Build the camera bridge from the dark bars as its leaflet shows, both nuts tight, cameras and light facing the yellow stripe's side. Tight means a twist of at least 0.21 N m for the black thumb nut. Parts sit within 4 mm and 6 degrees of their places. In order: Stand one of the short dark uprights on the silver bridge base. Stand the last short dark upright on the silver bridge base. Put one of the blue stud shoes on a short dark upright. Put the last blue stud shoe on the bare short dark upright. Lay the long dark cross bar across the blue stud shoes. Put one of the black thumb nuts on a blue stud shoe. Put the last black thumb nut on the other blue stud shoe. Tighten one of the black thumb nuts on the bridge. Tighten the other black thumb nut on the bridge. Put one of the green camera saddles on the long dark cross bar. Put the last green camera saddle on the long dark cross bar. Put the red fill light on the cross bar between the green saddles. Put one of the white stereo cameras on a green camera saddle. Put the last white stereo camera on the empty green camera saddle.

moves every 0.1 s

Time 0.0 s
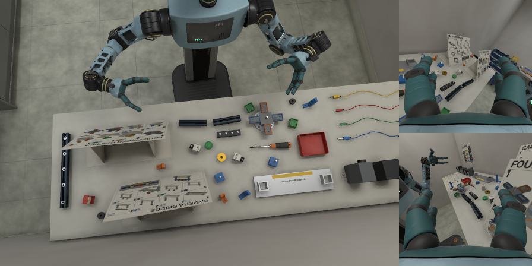C576 R438767357597507475474527407112t519434631i519566631m481566631r481434631e404791440 L582742364428507431435457563112t519566631i519434631m481434631r481566631e604801441

R500499501 L500500501
R500498501 L500498501
R500494501e500494500 L500494501e500494500
R500487501e500488500 L500487501e500488500
R500480501e500480500 L500480501e499480500
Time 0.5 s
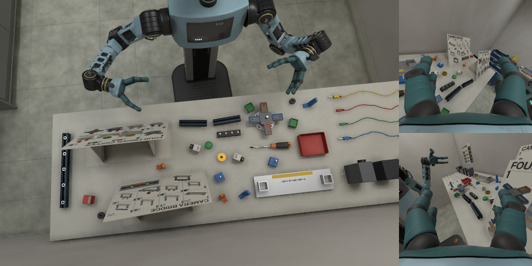C576 R438766357597507475474527407112t519434631i519566631m481566631r481434631e403790440 L582740364428507431435457563112t519566631i519434631m481434631r481566631e604800440

R500473501e500475500 L500473502e501474499
R500467501e499472499 L500467502e504470498
R500467501e499471499 L500467502e503470498
R501468501e499471499 L501468501e503470498
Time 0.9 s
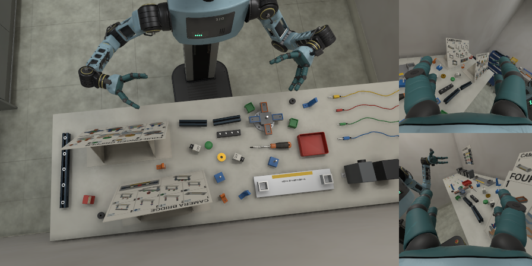C576 R438757357596507475474528408112t519434631i519566631m481566631r481434631e403781440 L581731364428507431435457563112t519566631i519434631m481434631r481566631e605791440

R501471501e500472500 L501471501e500472500
R501471501e500472500 L500471501e500472500
R500471502e500472500 L500471501e500472500
R500471502e500472500 L500471501e500472500
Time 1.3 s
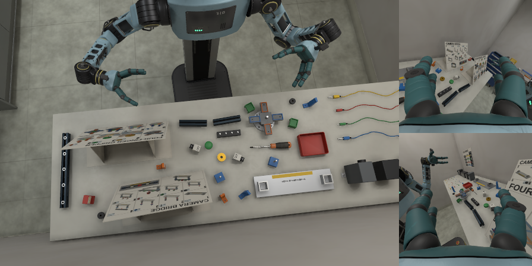C576 R438747357597507475474527407112t519434631i519566631m481566631r481434631e403772439 L582721364428507431435457563112t519566631i519434631m481434631r481566631e605782440

R500472502e500472500 L500472501e499472500
R500472501e500472500 L500472501e499472501
R500472501e500472500 L500472501e499472501
R500472501e500472500 L500472502e499472501
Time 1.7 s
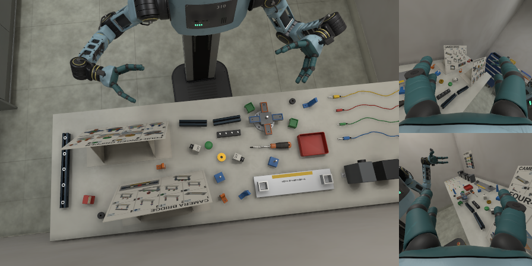C576 R438738357597507475474527407112t519434631i519566631m481566631r481434631e403763440 L582712364428507431435457563112t519566631i519434631m481434631r481566631e605773440

R500471501e500472500 L500471502e500472500
R500471501e500472500 L500471502e500472500
R500471501e500472500 L500471501e500472500
R500472501e500472500 L500472501e499472500
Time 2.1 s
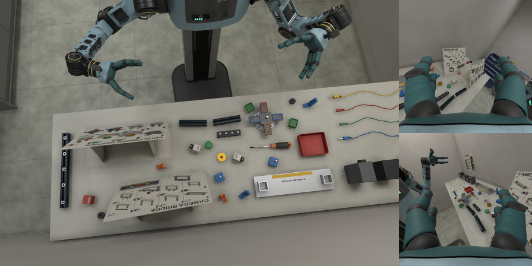C576 R438729357597507475474527407112t519434631i519566631m481566631r481434631e403754439 L581703364428507431435457563112t519566631i519434631m481434631r481566631e605764440

R500473501e501472501 L501474501e498473501
R500477501e502473502 L501477501e495475503
R500483502e502479502 L501483501e495481503
Re501487502 Le497489503
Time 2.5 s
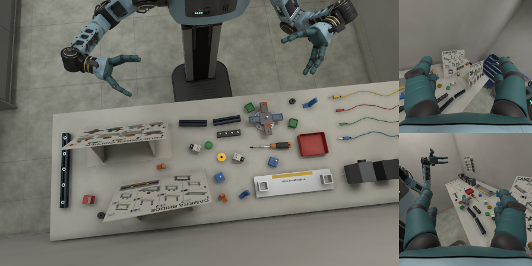C576 R438722357597507475474527407112t519434631i519566631m481566631r481434631e404746440 L582696364428507431435457563112t519566631i519434631m481434631r481566631e604756440

hold
hold
hold
hold
R501499501 L499498502500500501500
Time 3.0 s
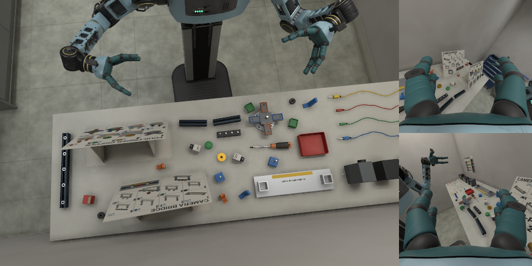C576 R438721357597507475474527407112t519434631i519566631m481566631r481434631e404745440 L582695364428507431435457563112t519566631i519434631m481434631r481566631e604755441

L497495502501501504500
L493490503503502511500e500500500
R500499501 L489483503505505519500e500500501
L485475504509508529500e500500502
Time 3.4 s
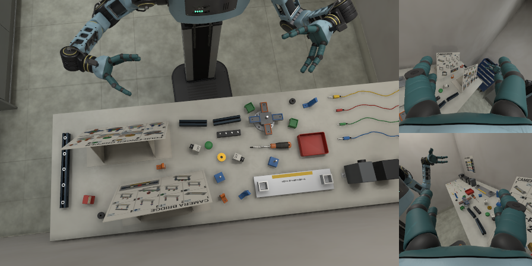C576 R438721357597507475474527407112t519434631i519566631m481566631r481434631e404745440 L579692364426500433443446563112t519566631i519434631m481434631r481566631e604755441

L483467506512511538500e499500502
L483459509517515547500e498501502
L486453511523521556500e498502502
L491448512529527564500e497502502
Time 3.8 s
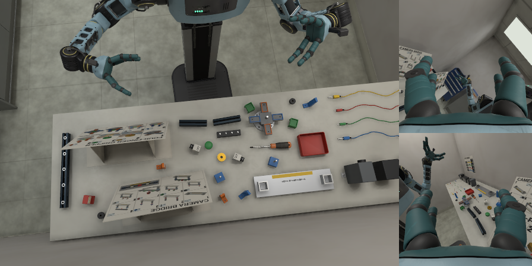C576 R438721357597507475474527407112t519434631i519566631m481566631r481434631e404745440 L574678367422473444490416554112t519566631i519434631m481434631r481566631e604755441

L499447510535535571500e497502502
L509448507540542576500e496502503
L520453501545550581500
L531462492548557585500
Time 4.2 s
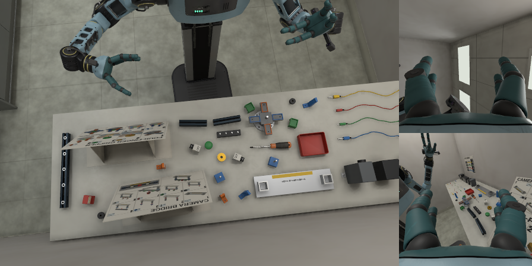C576 R438721357597507475474527407112t519434631i519566631m481566631r481434631e404744440 L577661369438436455572431500112t519566631i519434631m481434631r481566631e604755442

L539475481550564588500
L543492468551568591500
L541512456551571593500
L535532447550571595500
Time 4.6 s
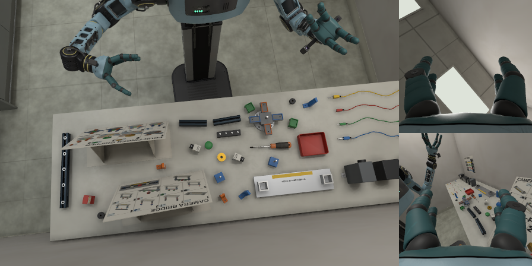C576 R438721357597507475474527407112t519434631i519566631m481566631r481434631e404744440 L590658358477420444562532428112t519566631i519434631m481434631r481566631e604755444

L524552441549568597500e494504503
L510570441548563597500e495504503
L495584445548556596500e496502504
L482596454549547593500e499501506
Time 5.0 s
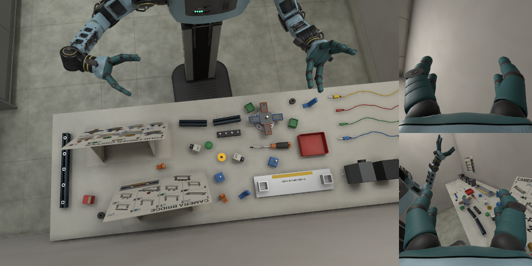C576 R438721357596507475474527407112t519434631i519566631m481566631r481434631e404745440 L594679339499449414448574457112t519566631i519434631m481434631r481566631e602756445

L472609464553536588500e501499509
L469627478559523578500e506496514
L475643496564510562500e512491520
L488650516565499542500e517487526
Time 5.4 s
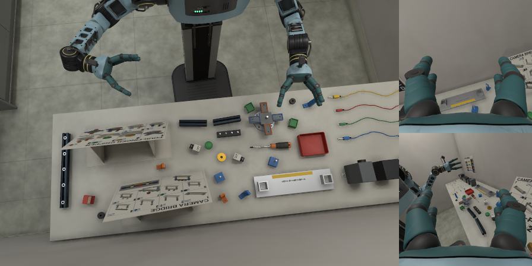C576 R438721357597507475474527407112t519434631i519566631m481566631r481434631e404744440 L585721331494510401402517508112t519566631i519434631m481434631r481566631e602756449

L502643534561493524500e520483527
L512625544554491511500e520482525
L517599546544492503500e518483519
L516570539532494499500e514487513
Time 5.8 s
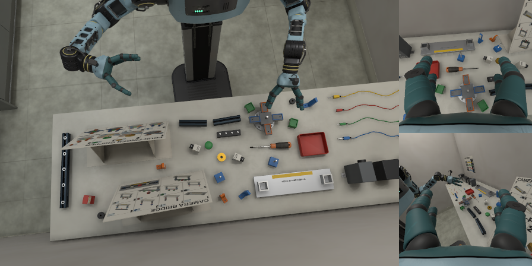C576 R438721357597507475474527407112t519434631i519566631m481566631r481434631e404744440 L588761344497561421400499503112t519566631i519434631m481434631r481566631e608751458

L511541526520496498500e509491506
L506519514
L503507506505499499500
hold
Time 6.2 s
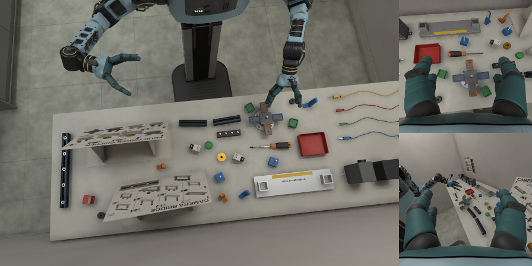C576 R438721357597507475474527407112t519434631i519566631m481566631r481434631e404744440 L590769349500570429400500500112t519566631i519434631m481434631r481566631e610748460

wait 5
L501499501
hold
hold
L500499501
hold
hold
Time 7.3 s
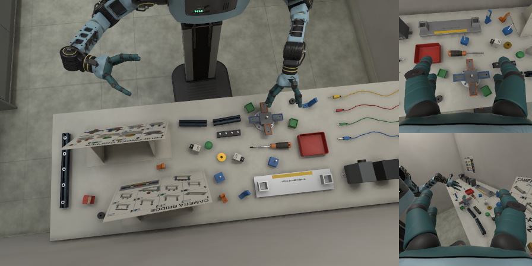C576 R438721357597507475474527407112t519434631i519566631m481566631r481434631e404744440 L591769349500571429400500500112t519566631i519434631m481434631r481566631e610748459

hold
R502498499501500499500
R505495495504501496500
R510490490509501493500
R514485484514502489500e499502487
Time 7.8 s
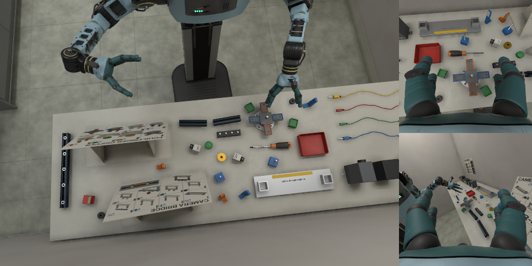C576 R440719355597504474475534409112t519434631i519566631m481566631r481434631e403744439 L591769349500571429400500500112t519566631i519434631m481434631r481566631e610748459

R519479478520502485500e499503483
R524474473525502481500e499503479
R528469469531501477500e498501476
R532465467537500473500e497500473
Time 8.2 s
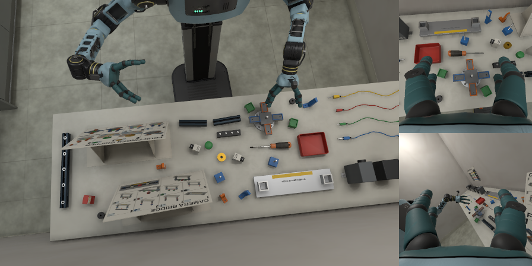C576 R447711346596491473484562423112t519434631i519566631m481566631r481434631e402745432 L591769349500571429400500500112t519566631i519434631m481434631r481566631e610748459

R534461465543498470500e497499470
R536459463548496467500e497497467
R538457462553493465500e497495466
R539458462558491463500e497492465
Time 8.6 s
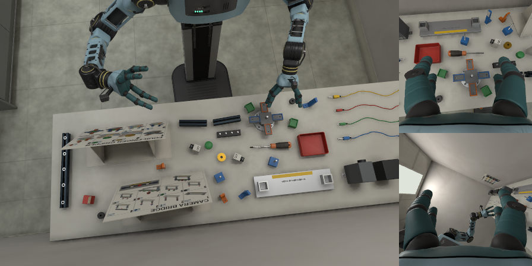C576 R459698333591473469515593466112t519434631i519566631m481566631r481434631e401744422 L591769349500571429400500500112t519566631i519434631m481434631r481566631e610748459

R539460462563489461500e497489465
R537464462566487460500e496486466
R535469463568486458500e496483467
R532476463569485456500e495480468
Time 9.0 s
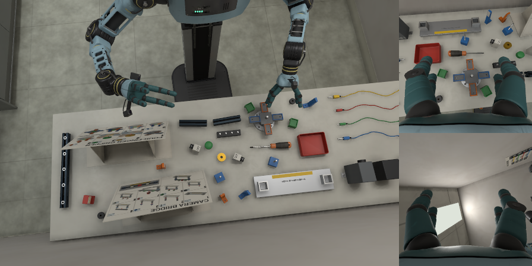C576 R470686320582461458555576536112t519434631i519566631m481566631r481434631e400739410 L591769349500571429400500500112t519566631i519434631m481434631r481566631e610748459

R528484462570486455500e494477470
R522493462570488454500e494475473
R516500463568490453500
R508507465564493451500
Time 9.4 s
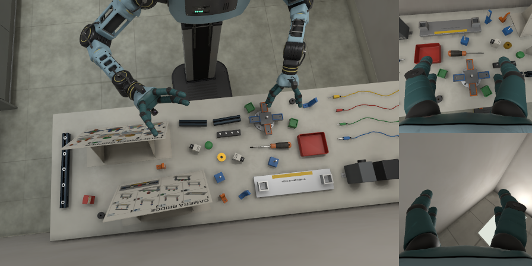C576 R477683307569462438566498575112t519434631i519566631m481566631r481434631e398732401 L591769349500571429400500500112t519566631i519434631m481434631r481566631e610748459

R501514467560497450500e492471482
R493520469556501450500e491471485
R485523472551505451500e491470488
R477525475545508452500e491471491
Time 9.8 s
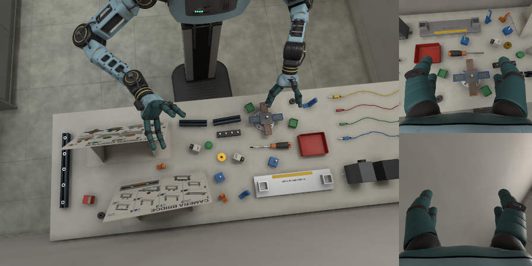C576 R475690297550473418544426551112t519434631i519566631m481566631r481434631e396724396 L591769349500571429400500500112t519566631i519434631m481434631r481566631e610748460

R471526479539511454500e492474494
R468526483532513456500e493477496
R466524487526514460500e495481497
R467521491521515464500e495483498
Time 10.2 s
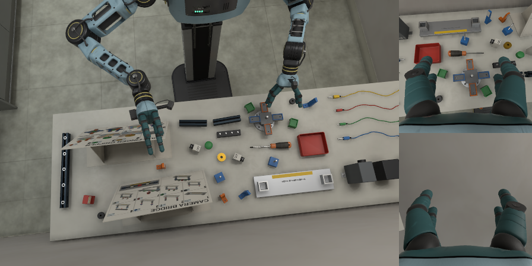C576 R465698290528486405505402517112t519434631i519566631m481566631r481434631e394717394 L591769349500571429400500500112t519566631i519434631m481434631r481566631e610748460

R469519494516514469500e496486499
R473515497512513474500e497488499
R477512499509511480500e497490500
R484508500506508486500
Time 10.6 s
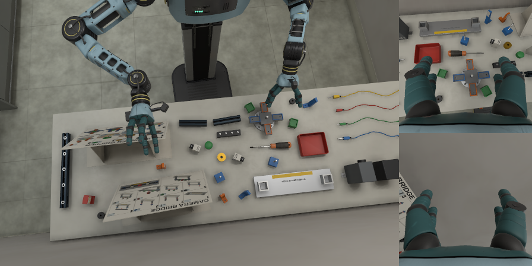C576 R456703289512493401478402504112t519434631i519566631m481566631r481434631e392712394 L591769349500571429400500500112t519566631i519434631m481434631r481566631e610748460

R490505500503505491500
hold
R498500501
hold
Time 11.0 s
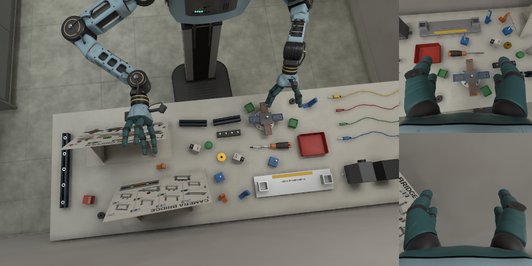C576 R454704289508494401473404504112t519434631i519566631m481566631r481434631e392712394 L591769349500571429400500500112t519566631i519434631m481434631r481566631e610748459

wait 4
R500499502
R500499503
hold
hold
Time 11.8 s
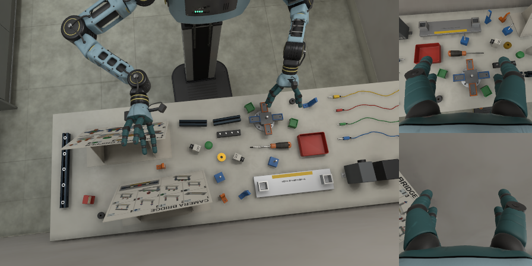C576 R454704289508494401473404504112t519434631i519566631m481566631r481434631e392712395 L591769349500571429400500500112t519566631i519434631m481434631r481566631e610748459

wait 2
R501500501501500499500
R504504501505501491500
R512512501512503475500
R524525505523506457500e520517478
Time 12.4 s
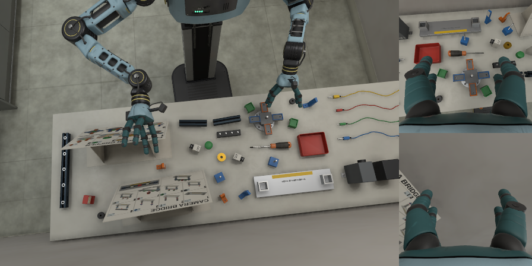C576 R455705289507498400464407499112t519434631i519566631m481566631r481434631e393713393 L591769349500571429400500500112t519566631i519434631m481434631r481566631e610748459

R542539513535509443500e527520470
R560550528546511437500e537522464
R573553545553511440500e542522463
R576548559554510450500e543519466
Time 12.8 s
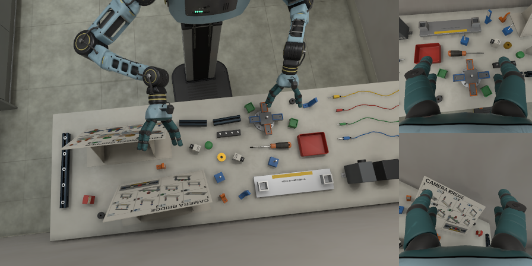C576 R470720295507536407415454475112t519434631i519566631m481566631r481434631e402720383 L591769349500571429400500500112t519566631i519434631m481434631r481566631e610748459

R567536562549507464500e538515472
R549523552537504477500e529510480
R528512533522501488500e518504488
R512505517511500495500
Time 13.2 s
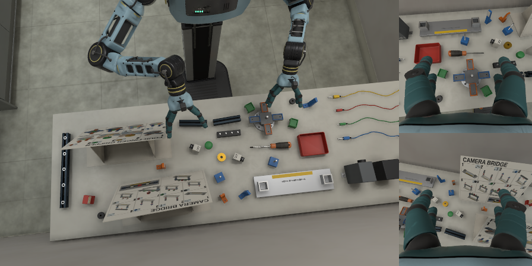C576 R489731312520568430404498471112t519434631i519566631m481566631r481434631e412724376 L591769349500571429400500500112t519566631i519434631m481434631r481566631e610748460

hold
hold
hold
L495503501501509492500t500497500i500504500m500504500r500496500
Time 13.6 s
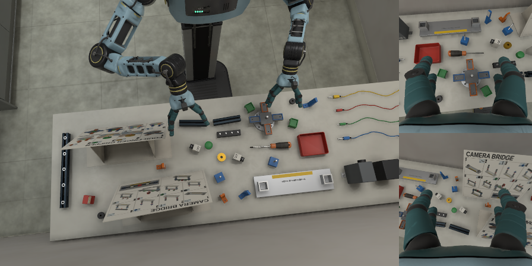C576 R490731314521571433405500470112t519434631i519566631m481566631r481434631e413723376 L591769349500571429400500500112t519566631i519434631m481434631r481566631e610748460

L490507501503519484500t500488500i500512500m500512500r500488500
L484512501505531473500t500488500i500512500m500512500r500488500
L480516501506540466500t500489500i500511500m500511500r500489500
L477519501507546461500t500489500i500511500m500511500r500489500
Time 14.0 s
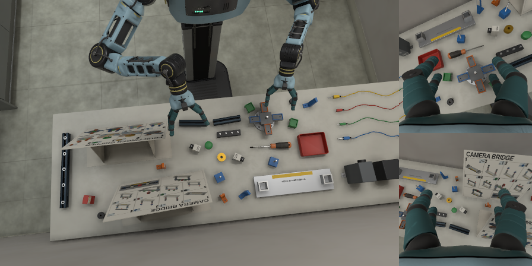C576 R490731314521571433405500470112t519434631i519566631m481566631r481434631e413723376 L587772349499574433407523527091t519553631i519446631m481446631r481554631e616744456

L475520501508551460500t500489500i500511500m500511500r500489500
L474521501508554459500t500489500i500511500m500511500r500489500
L474521501508556460500t500495500i500504500m500504500r500496500
L474521501507557461500t500491499i500514499m500514499r500487499
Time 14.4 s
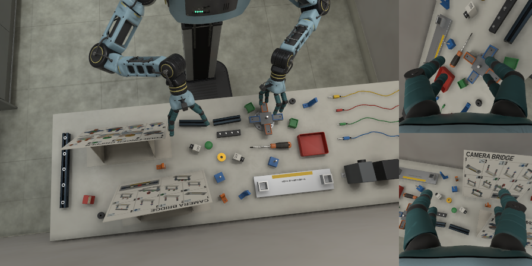C576 R490731313521571433405500470112t519434631i519566631m481566631r481434631e413723376 L578779349498580440454552572068t519541631i519457631m481457631r481543631e622738446

L474521501507558463500t500497500i500504500m500504500r500497500
L474521501507559464500t500498500i500504500m500504500r500496500
L474521501507559465500
L473520500506560467500
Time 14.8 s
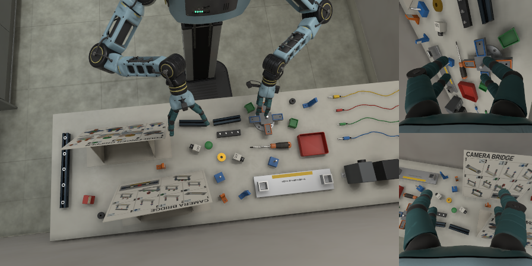C576 R490731313521571433405500470112t519434631i519566631m481566631r481434631e413723376 L570786349496586448528551582059t519538631i519462631m481462631r481538631e622738436

L473520500506561469500
L473520500505562470500
L473521500505563471500
L473521501505564473500
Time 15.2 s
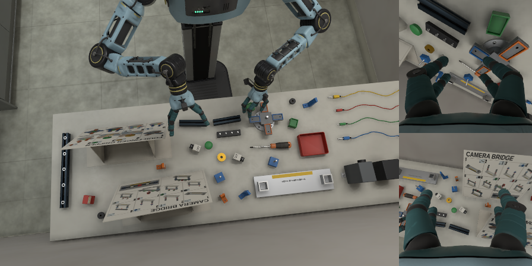C576 R490731313521571433405500470112t519434631i519566631m481566631r481434631e413723376 L562793349494590457586526544059t519538631i519462631m481462631r481538631e619738426

L474521501505565474500
L474521501505565476500
L474521500504565477500
L474520500503566479500
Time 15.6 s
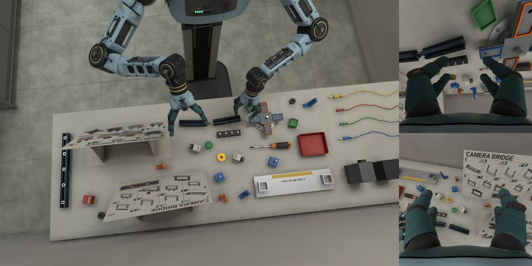C576 R490731313521571433405500470112t519434631i519566631m481566631r481434631e413723376 L553800349493594467597499476059t519538631i519462631m481462631r481538631e615738417

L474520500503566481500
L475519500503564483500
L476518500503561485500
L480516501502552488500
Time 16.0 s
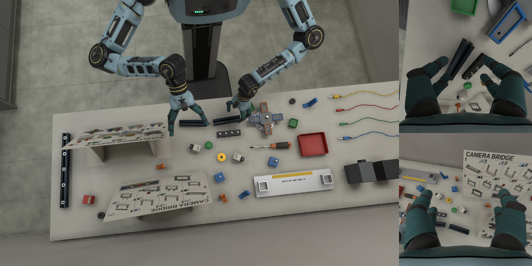C576 R490731313521571433405500470112t519434631i519566631m481566631r481434631e413723376 L545807349492597476556484419059t519538631i519462631m481462631r481538631e609737407

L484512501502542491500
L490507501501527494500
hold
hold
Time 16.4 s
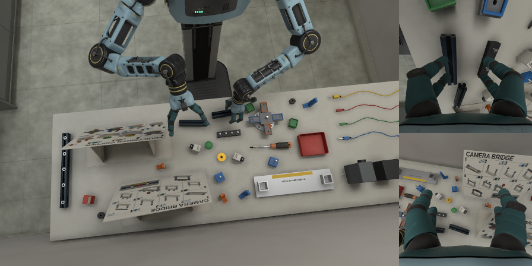C576 R490731313521571433405500470112t519434631i519566631m481566631r481434631e413723376 L541810349492598481521483404059t519538631i519462631m481462631r481538631e606736403

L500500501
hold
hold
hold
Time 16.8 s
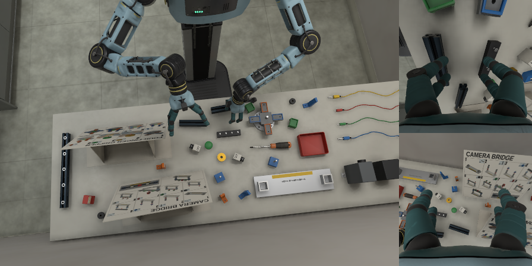C576 R490731313521571433405500470112t519434631i519566631m481566631r481434631e413723376 L541811349492598481520483404059t519538631i519462631m481462631r481538631e605736403

L499488508
L498479516
L496480530
L494491539
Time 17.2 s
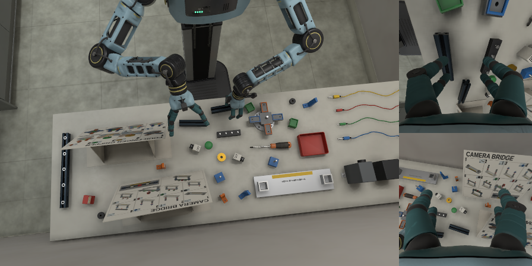C576 R490731313521571433405500470112t519434631i519566631m481566631r481434631e413723376 L540806354492598480520482404059t519538631i519462631m481462631r481538631e608735404

L495507539
L495518531
L498517519
hold
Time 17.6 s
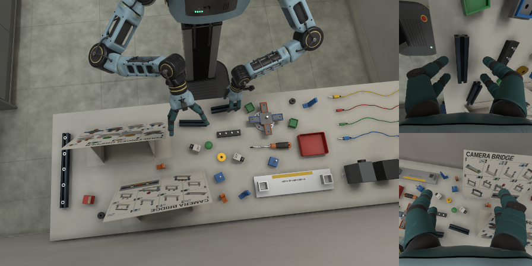C576 R490731314521571433405500470112t519434631i519566631m481566631r481434631e413723376 L539810363492598480520482404059t519538631i519462631m481462631r481538631e609737408

L500504504
hold
hold
hold
L498510501500499501500t500495500i500505500m500505500r500495500
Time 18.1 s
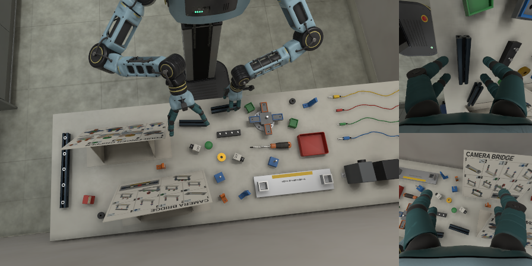C576 R490731313521571433405500470112t519434631i519566631m481566631r481434631e413723376 L539810364492598481520483404059t519538631i519462631m481462631r481538631e609737408

L497520501501499501500
L496527500t500495500i500505500m500505500
L497527499t500495500i500505500m500505500r500495500
L497525498t500495500i500505500m500505500r500495500
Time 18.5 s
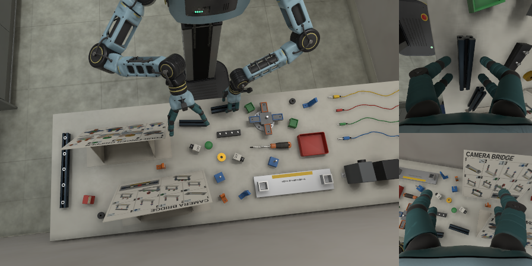C576 R490731313521571433405500470112t519434631i519566631m481566631r481434631e413723376 L538818364491598482521484404048t519532631i519468631m481467631r481533631e607740408

L498524497t500495500i500505500m500505500r500495500
L498517498t500495500i500506500m500506500r500494500
Lt500495500i500506500m500506500r500494500
Lt500494500i500506500m500506500r500494500
